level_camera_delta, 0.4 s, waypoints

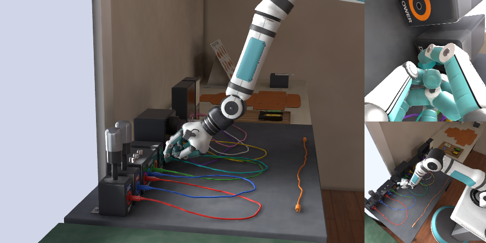R -38 477 1656, -74 66 13, -3 -23 97, 21, tips 0 20 117, 8 -13 141, -2 14 140, 18 -13 97, 23 8 75. Base. Camera 519, 0 21 98, 100 0 0

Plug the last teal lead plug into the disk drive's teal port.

R491499503500498501499t500509483i498515498m507488498r495497497l497499518 B500500500
